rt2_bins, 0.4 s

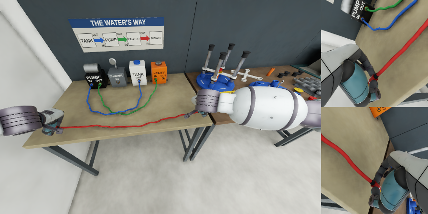R 685 -215 46, 11 -47 -88, 98 22 1, 2, tips 24 42 133, 28 73 136, 9 56 79. L 509 585 48, -10 48 -87, -98 -19 0, 3, tips 24 -40 133, 27 -72 136, 8 -56 79. Base. Camera 233 6 533, 69 5 -72, 7 -100 0

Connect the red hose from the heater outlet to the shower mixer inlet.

0 160 142 142 129 124 161 255 128 128 128 128 128 128 128 128 128 168 122 142 129 126 97 255 129 127 127 128 129 127 128 128 128 128 128 128
